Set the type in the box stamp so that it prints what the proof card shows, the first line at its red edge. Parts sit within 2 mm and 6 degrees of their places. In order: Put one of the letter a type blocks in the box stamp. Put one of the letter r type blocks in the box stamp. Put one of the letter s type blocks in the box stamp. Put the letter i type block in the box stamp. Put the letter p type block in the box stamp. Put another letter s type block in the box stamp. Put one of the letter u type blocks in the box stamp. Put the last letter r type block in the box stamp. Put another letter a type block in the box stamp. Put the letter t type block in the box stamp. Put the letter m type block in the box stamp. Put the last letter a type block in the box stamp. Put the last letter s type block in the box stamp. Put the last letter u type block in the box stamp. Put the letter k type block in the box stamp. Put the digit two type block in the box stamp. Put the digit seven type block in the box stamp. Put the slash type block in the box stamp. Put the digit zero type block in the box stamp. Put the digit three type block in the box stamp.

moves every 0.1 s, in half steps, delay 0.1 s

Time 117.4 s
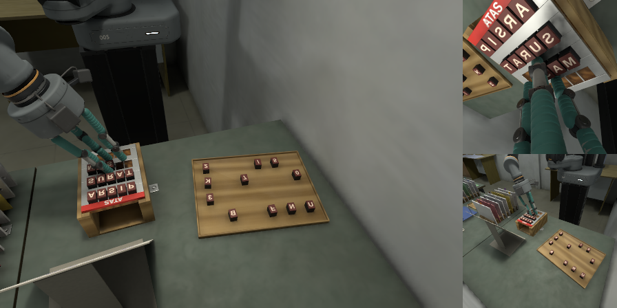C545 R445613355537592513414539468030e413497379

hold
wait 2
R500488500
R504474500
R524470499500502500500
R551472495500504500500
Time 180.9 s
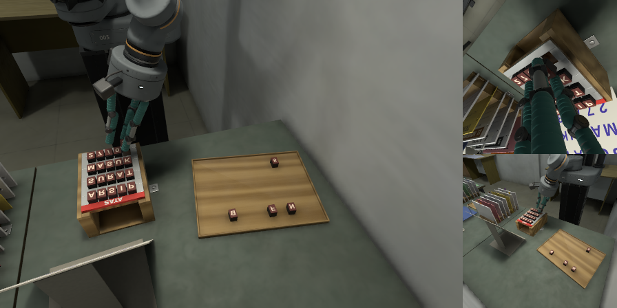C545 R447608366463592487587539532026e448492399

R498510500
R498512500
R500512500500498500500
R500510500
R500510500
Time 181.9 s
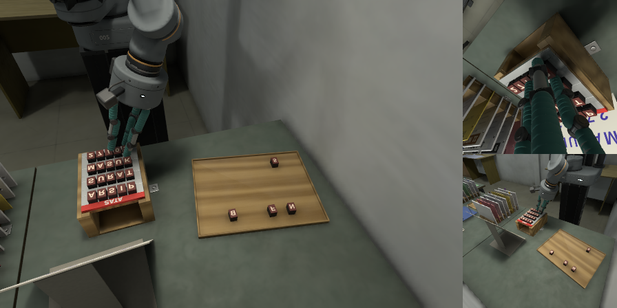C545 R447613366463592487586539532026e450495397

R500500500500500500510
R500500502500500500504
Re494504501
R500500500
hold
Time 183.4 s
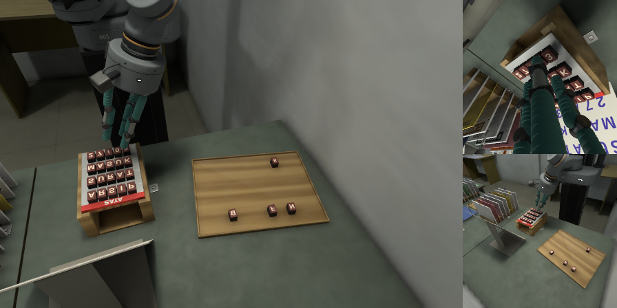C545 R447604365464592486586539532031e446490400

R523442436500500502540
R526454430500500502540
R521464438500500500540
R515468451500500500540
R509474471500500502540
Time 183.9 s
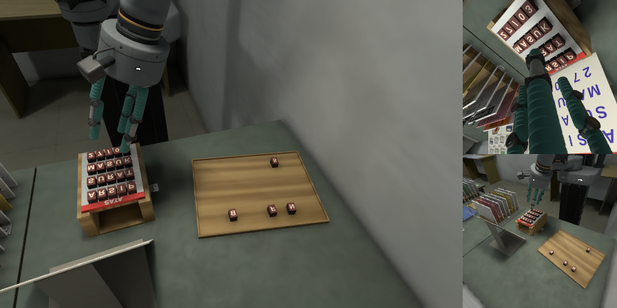C545 R454589349464592487587538532056e446490397

R505482487498500502540
R502490496498500500540
R500496500498500500540
R498500500500500500540
R500500500500500500532
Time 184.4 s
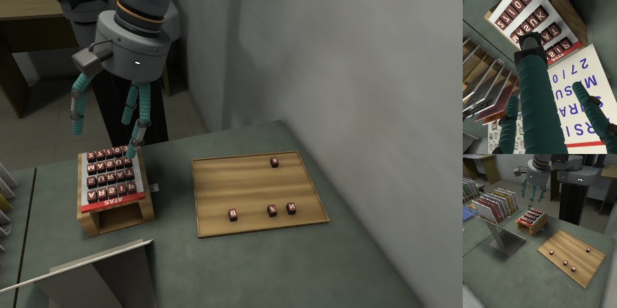C545 R455586346463592487586539532100e447491396

hold
R500500500
hold
hold
hold
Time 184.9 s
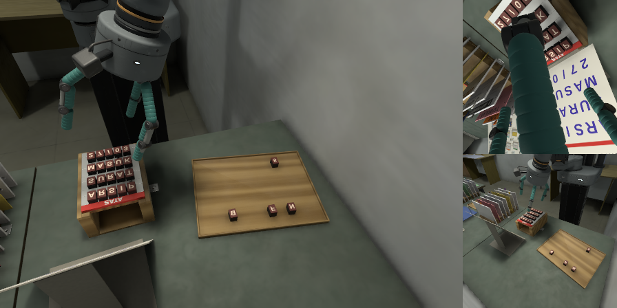C545 R455586346463592487586539532128e447491396

hold
hold
hold
hold
hold
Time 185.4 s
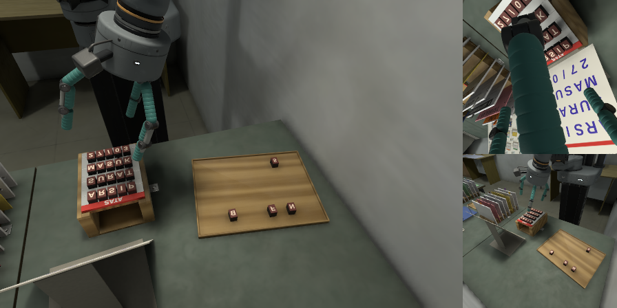C545 R455586346463592487586539532128e447491396

hold
hold
hold
hold
hold
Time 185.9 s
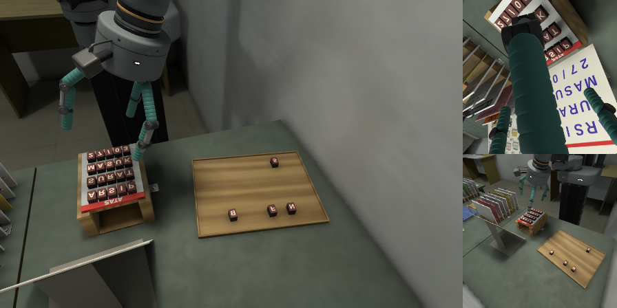C545 R455586346463592487586539532128e447491396

done
